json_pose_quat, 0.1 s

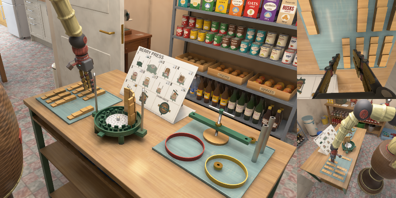R 531 451 72, 16 7 -98, -39 92 0, 44. Base. Camera 314 -773 678, 37 79 -48, 91 -40 4
{"arm": {"position": [0.531, 0.451, 0.072], "rotation": [0.087, -0.198, 0.976, 0.020], "gripper": 0.044}, "base": [0.000, 0.000, 0.000]}

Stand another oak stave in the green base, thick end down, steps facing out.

{"arm": {"position": [0.531, 0.451, 0.070]}}
